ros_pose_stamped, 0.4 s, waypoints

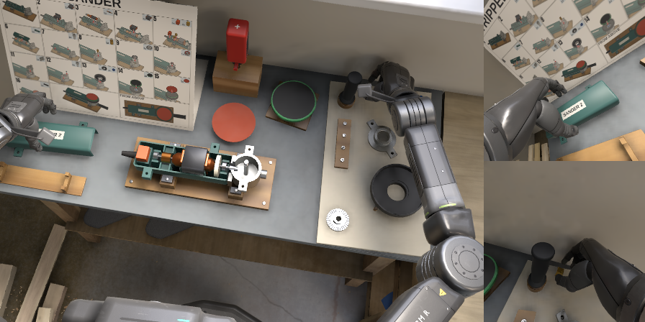R 721 -291 46, 21 31 -93, 97 -16 17, 13, tips 15 27 124, 16 67 126, 6 43 74, -10 40 66, -21 39 59. L 491 410 63, -1 0 -100, -100 -4 1, 76, tips 15 -1 125, 24 -92 126, 7 -92 126, -10 -40 66, -21 -39 59. Base. Camera 72 -94 1143, 36 5 -93, 16 -99 0
right_pose: {position: {x: 0.7207, y: -0.2908, z: 0.0456}, orientation: {x: -0.740, y: -0.645, z: -0.186, w: 0.048}}
right_gripper: {position: 0.0132}
right_thumb: {thumb_x: 0.0154, thumb_y: 0.0268, thumb_z: 0.1244}
right_index: {index_x: 0.0156, index_y: 0.0667, index_z: 0.1257}
right_middle: {middle_x: 0.0063, middle_y: 0.0432, middle_z: 0.0740}
right_ring: {ring_x: -0.0099, ring_y: 0.0401, ring_z: 0.0659}
right_little: {little_x: -0.0210, little_y: 0.0390, little_z: 0.0592}
left_pose: {position: {x: 0.4910, y: 0.4100, z: 0.0628}, orientation: {x: 0.721, y: -0.693, z: -0.003, w: 0.001}}
left_gripper: {position: 0.0762}
left_thumb: {thumb_x: 0.0150, thumb_y: -0.0009, thumb_z: 0.1245}
left_index: {index_x: 0.0241, index_y: -0.0919, index_z: 0.1260}
left_middle: {middle_x: 0.0067, middle_y: -0.0924, middle_z: 0.1256}
left_ring: {ring_x: -0.0096, ring_y: -0.0403, ring_z: 0.0656}
left_little: {little_x: -0.0215, little_y: -0.0389, little_z: 0.0592}
base: {forward: 0.0000, left: 0.0000, turn_left: 0.000}

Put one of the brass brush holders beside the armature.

right_pose: {position: {x: 0.7207, y: -0.2908, z: 0.0336}, orientation: {x: -0.740, y: -0.645, z: -0.187, w: 0.047}}
right_gripper: {position: 0.0147}
right_thumb: {thumb_x: 0.0155, thumb_y: 0.0255, thumb_z: 0.1247}
right_index: {index_x: 0.0154, index_y: 0.0674, index_z: 0.1258}
right_middle: {middle_x: 0.0063, middle_y: 0.0432, middle_z: 0.0739}
right_ring: {ring_x: -0.0100, ring_y: 0.0402, ring_z: 0.0663}
right_little: {little_x: -0.0212, little_y: 0.0395, little_z: 0.0592}
left_pose: {position: {x: 0.4912, y: 0.4098, z: 0.0623}, orientation: {x: 0.721, y: -0.693, z: -0.003, w: 0.001}}
left_gripper: {position: 0.0763}
left_thumb: {thumb_x: 0.0151, thumb_y: -0.0010, thumb_z: 0.1246}
left_index: {index_x: 0.0240, index_y: -0.0921, index_z: 0.1259}
left_middle: {middle_x: 0.0067, middle_y: -0.0925, middle_z: 0.1256}
left_ring: {ring_x: -0.0097, ring_y: -0.0403, ring_z: 0.0650}
left_little: {little_x: -0.0213, little_y: -0.0389, little_z: 0.0593}
base: {forward: 0.0000, left: 0.0001, turn_left: 0.000}
